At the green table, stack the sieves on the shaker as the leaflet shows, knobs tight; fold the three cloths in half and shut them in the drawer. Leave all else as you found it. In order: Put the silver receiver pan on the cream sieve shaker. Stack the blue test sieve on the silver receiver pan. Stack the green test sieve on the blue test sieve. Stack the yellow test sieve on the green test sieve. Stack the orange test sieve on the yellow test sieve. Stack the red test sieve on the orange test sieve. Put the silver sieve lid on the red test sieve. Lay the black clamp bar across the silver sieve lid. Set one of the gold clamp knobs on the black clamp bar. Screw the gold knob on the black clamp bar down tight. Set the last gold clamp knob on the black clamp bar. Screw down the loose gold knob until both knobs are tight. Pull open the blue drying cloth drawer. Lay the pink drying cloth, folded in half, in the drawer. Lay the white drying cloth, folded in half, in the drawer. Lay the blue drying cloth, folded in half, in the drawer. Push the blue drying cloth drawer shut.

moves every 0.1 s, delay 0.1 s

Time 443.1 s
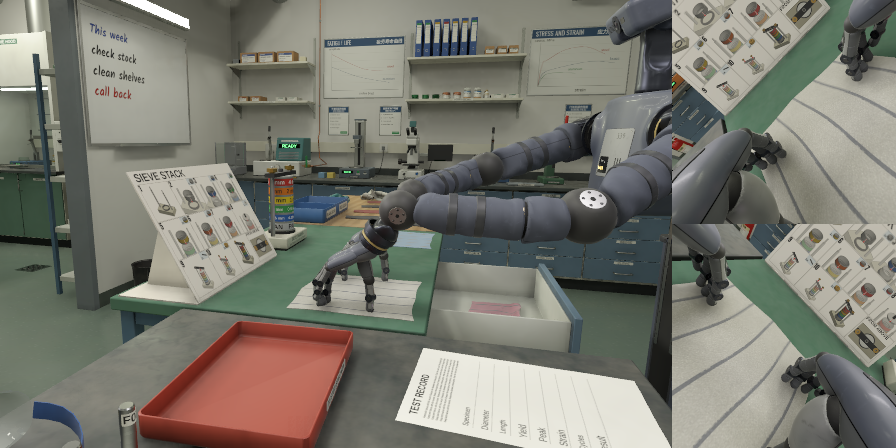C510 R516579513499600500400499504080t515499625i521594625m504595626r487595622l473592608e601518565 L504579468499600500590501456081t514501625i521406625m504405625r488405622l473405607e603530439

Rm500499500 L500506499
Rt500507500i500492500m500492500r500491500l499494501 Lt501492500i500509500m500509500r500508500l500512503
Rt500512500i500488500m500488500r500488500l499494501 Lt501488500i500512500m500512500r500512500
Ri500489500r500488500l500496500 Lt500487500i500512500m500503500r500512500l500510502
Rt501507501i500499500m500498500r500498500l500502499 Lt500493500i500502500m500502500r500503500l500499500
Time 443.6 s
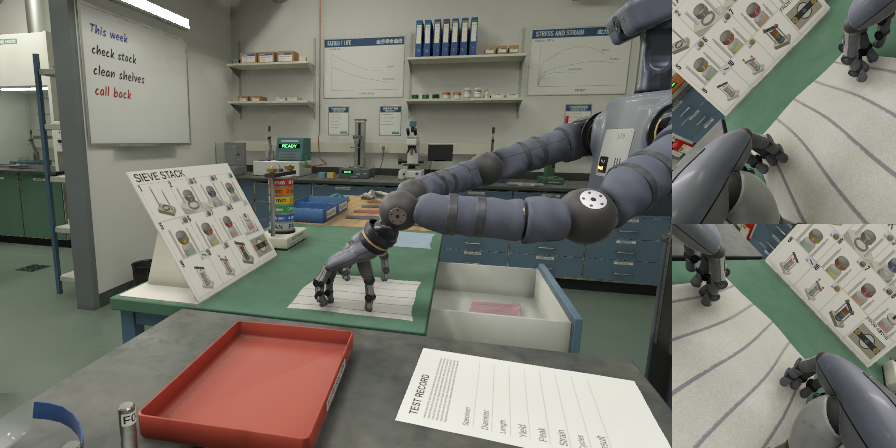C510 R516579513499600500400499504071t515501624i521585626m504591626r487585622l473584611e601518565 L504579468499600500590501456070t515497624i521415625m504409625r488415622l473416609e603530439

Rt501522499i499492499m500495499r500498500l499501498 Lt501479499i500509499m500507499r500502500l500500499
Rt502536496i499485498m500491499 Lt502466495i500516498m500512499
Rt503540494i499482498m500489499 Lt503461493i499519498m500513499r500503500l500503500
R497507501t504538491i500484497m500488499r500493500l500495499 Lt503464491i499517497m500513499r500507500l500507500
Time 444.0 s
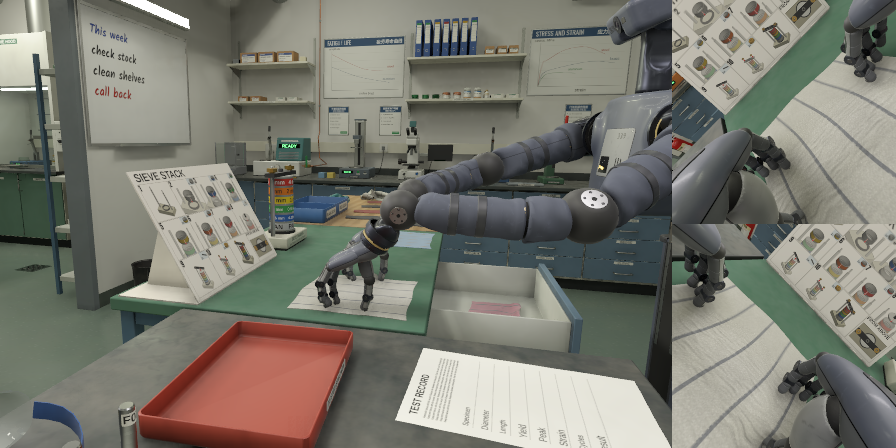C510 R517579513499600500400499504044t514518624i520572624m504583625r487582622l472583609e601518565 L505579468499600499590500456040t515477623i521428624m504417624r488418622l473417609e603530439

Rt500489501i501509501m500497500r500497500l500497500 Lt501485496i500511498m500513499r500512500l500512500
R499501500t498475505m500500502 L499501500500500500500t499503502i500505500m500511500r500513500l500512500
Rt498475505l500501500 Lt499506503i500503500m501510500r500510500l500509500
Rt499484502i500507501 Lt500502502i500504500m501507500r500508500l500507500
